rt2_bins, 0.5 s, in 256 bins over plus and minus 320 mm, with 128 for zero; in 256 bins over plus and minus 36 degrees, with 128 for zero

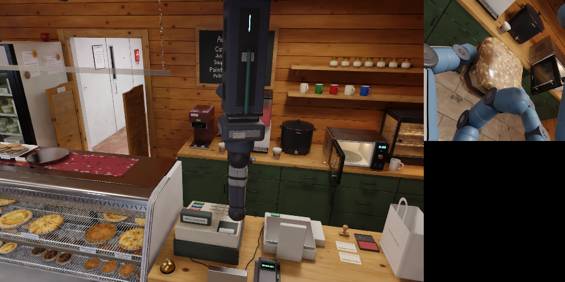R 479 -147 1361, 93 -29 -24, -29 -96 0, 56, tips 0 -35 145, 86 0 147, -1 38 148, 21 0 94. Base. Camera -1144 251 2126, 93 -10 -37, -11 -99 1

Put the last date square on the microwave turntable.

0 128 128 128 128 128 128 185 128 128 128 128 128 128 128 128 128 128 128 128 140 104 128
